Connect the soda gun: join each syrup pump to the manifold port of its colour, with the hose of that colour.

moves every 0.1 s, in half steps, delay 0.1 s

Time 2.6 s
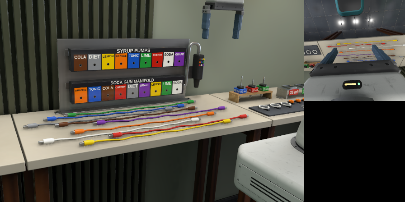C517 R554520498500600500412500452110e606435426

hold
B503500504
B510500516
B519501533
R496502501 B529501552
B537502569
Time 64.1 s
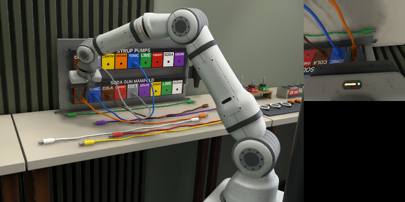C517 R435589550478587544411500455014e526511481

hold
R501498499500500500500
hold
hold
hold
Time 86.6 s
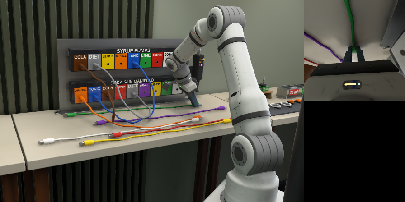C517 R554603592545587521468493594014e557509503

R487442474501490499500
R470434443501478499500
R454446417500466497500
R445450401500460494500
R445454398500460494500
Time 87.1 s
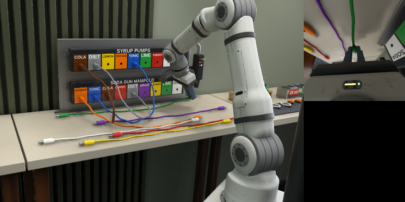C517 R546590578542585531450493586014e560501488

R446456399499462496500
R446454399500462497500
R445454398500460497500
R445454398502460496500
R443454399502458496500
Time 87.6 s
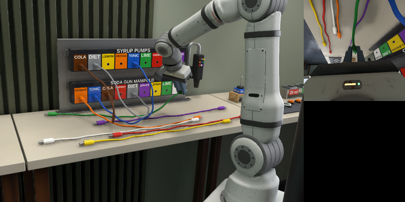C517 R530576547530583548419495559014e573493457

R445456406500454497500
R452468432499450499500
R466480466499448499500
R483498511496448498500
R499514548496448498500
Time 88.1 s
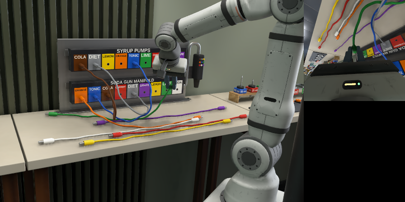C517 R520569533509582556402497521014e585493447

R513530584494452500500
R524538604493454498500
R529542613494458497500
R531542614494460497500
R531540614494460497500
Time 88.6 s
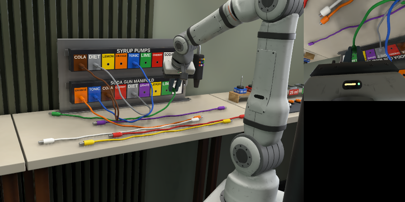C517 R525578557488585551402499478014e578493452

R528540611494462497500
R514536599497472497500
R496530583499482499500
R484522565
R480516546
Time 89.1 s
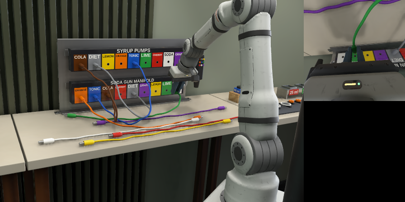C517 R528587583477587543411500454014e569496477

R487508524
R494502508
hold
hold
R495500510
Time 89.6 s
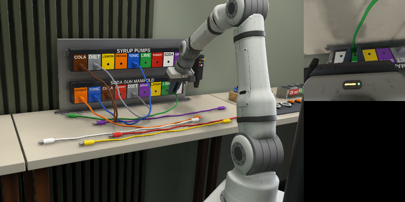C517 R526589588477587543411500454014e566498483

R491500520
R488500522
R490498518500502500500
R492500518
R490498521
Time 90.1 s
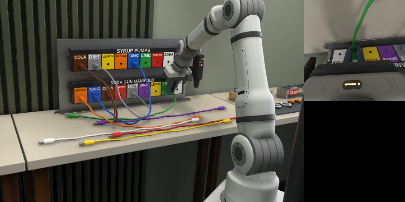C517 R523589593478588543411500454014e565500487

R487498524
R485498528
R482500533
R482500536
R481498535
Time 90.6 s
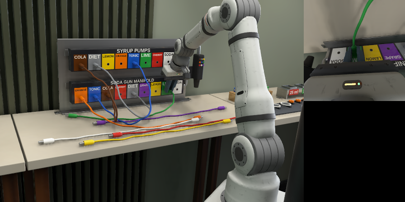C517 R522589595479589540411500454014e563501491

R482498533
hold
R485498531
R490498521510500505500
R495498510
R499498501
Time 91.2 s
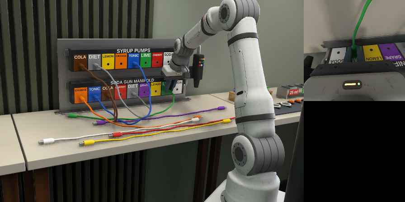C517 R522589595479589540411500454014e563501491

R502496496
R502496496
hold
hold
R501498499500500500500
hold
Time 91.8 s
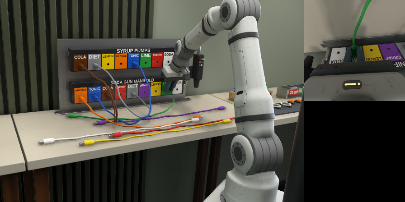C517 R522589595478588543411500454014e564501490

hold
hold
R500498500
hold
hold
hold
R500500500500500500510
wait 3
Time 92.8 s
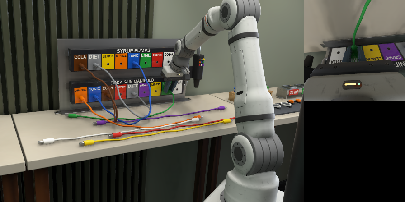C517 R522589595478588542411500454023e564501490

R503492494
R512464481501502501500
R525444468501508501500
R546456470500524500500
R563486482500542500500
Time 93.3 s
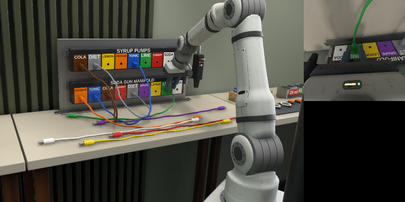C517 R526581591479587544409499459024e567497482

R568506491501552499500
R570512492501556499500
R568516493500556500500
R570516492500556500500
R570518492500556500500
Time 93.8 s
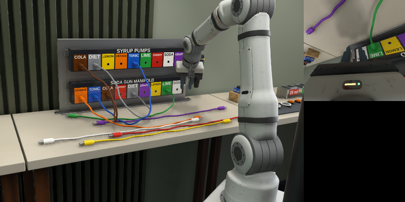C517 R542583588500587549400499501024e569496478

R568516493501556499500
R568516493500556497500
R568516493499556499500
R568516493500554500500
R568516491501554499500
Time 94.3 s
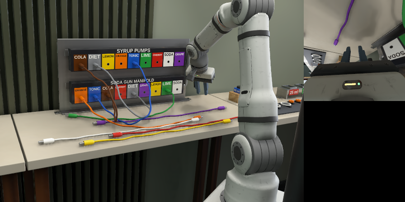C517 R561587587525587542414500551024e569497481

R568516491501556499500
R564516492501554499500
R553514494500544500500
R540508495500532500500
R521504496499516499500
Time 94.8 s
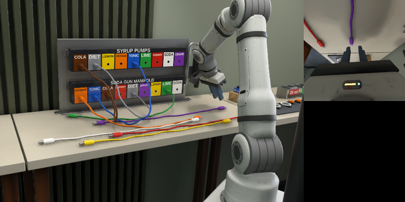C517 R578592585542587526447499585024e570499488

hold
hold
hold
R500504500
R500526500
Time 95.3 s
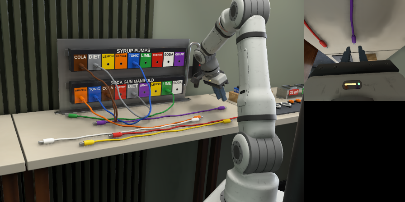C517 R581592584544587523453500589024e570500489

R500548500
R499552501
R500542500
R500524500
R500508500
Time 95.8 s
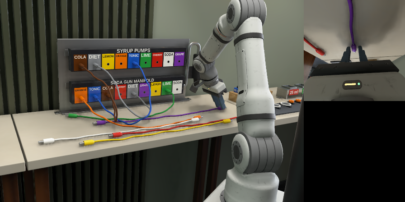C517 R581603584544587523454500589024e569502494

hold
hold
R500502500500500500476
hold
hold
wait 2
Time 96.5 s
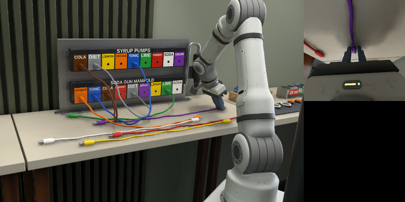C517 R581603585544587524453500588016e569502494

hold
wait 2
R492472497500494500500
R476444495500486500500
R452438490500470500500
R430454487499456501500
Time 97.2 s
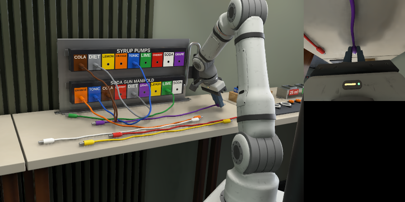C517 R579598584543587526449500586014e569500490

R417462485499450501500
R416464483500448500500
R416468483500448500500
R417470482499448501500
R416476483500448503500
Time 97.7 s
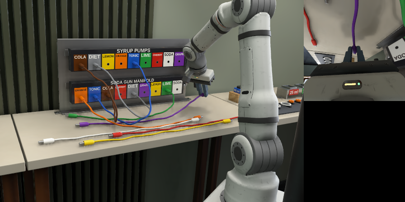C517 R557587579528586542416500555014e569496476

R414482482500448503500
R414490482499448501500
R413498483499448501500
R411504482500448500500
R411508479500448500500
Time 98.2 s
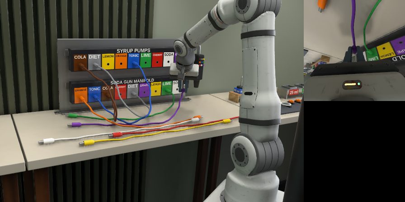C517 R534583575504587549400500509014e569494469

R411512479499448501500
R411516482499450501500
R413516492499454501500
R419518505499460501500
R440516524500474500500
